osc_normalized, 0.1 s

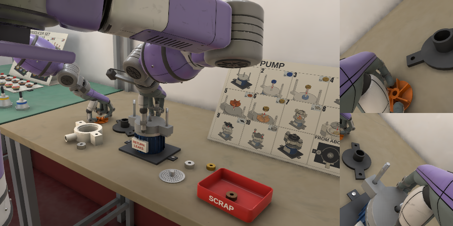R 469 2 94, 1 0 -100, 94 35 1, 79, tips 16 0 125, 23 94 127, 6 93 126, -10 43 56. L 542 303 0, 0 1 -100, -98 17 0, 20, tips 17 -23 106, 17 -71 107, 6 -44 74, -10 -40 67. Base. Camera -167 -525 416, 77 55 -33, 59 -81 3

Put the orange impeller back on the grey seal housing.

[0.001, 0.000, -0.003, 0.000, 0.000, 0.000, -0.34, -0.003, -0.041, 0.000, 0.002, 0.010, 0.000, 0.000, 0.031, 0.004, 0.000, 0.000, 0.000, 0.000, 0.000, 0.000, 0.000, 0.000, 0.000, 0.64, -0.001, -0.015, 0.000, 0.006, 0.022, 0.000, 0.000, 0.000, 0.000, 0.000, 0.000, 0.000, 0.000, 0.000, 0.000]
